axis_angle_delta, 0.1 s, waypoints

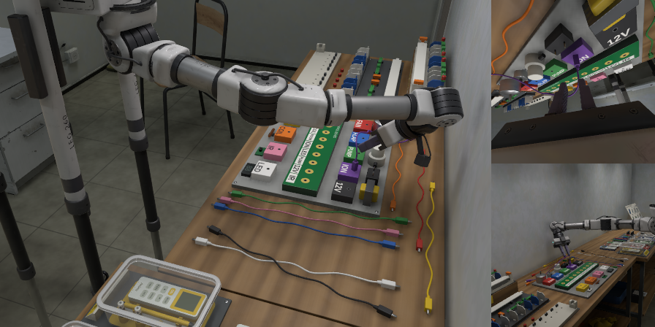R 797 82 105, -60 37 -71, -54 -84 1, 22. Base. Camera 799 -908 677, -25 80 -55, 95 30 0

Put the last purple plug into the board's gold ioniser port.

position: 2.8 5.5 0.1; rotation: -0.22 -0.64 0.74 33.4
base: 0.0 0.0 0.0
